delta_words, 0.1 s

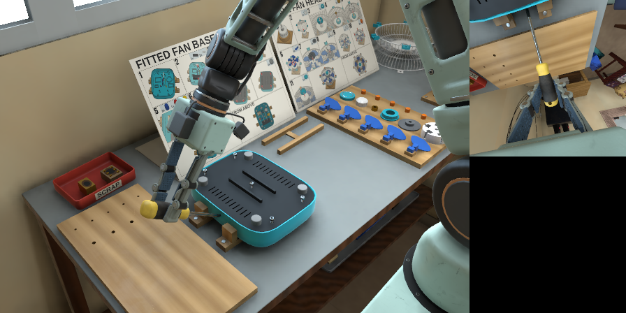R -126 537 590, -41 83 -37, 67 1 -74, 32. Base. Camera 1469, -1 59 81, 100 1 0

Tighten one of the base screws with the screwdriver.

R right 19 up 20 away 17 tipaway 5 tipright 5 close 10 B500500500
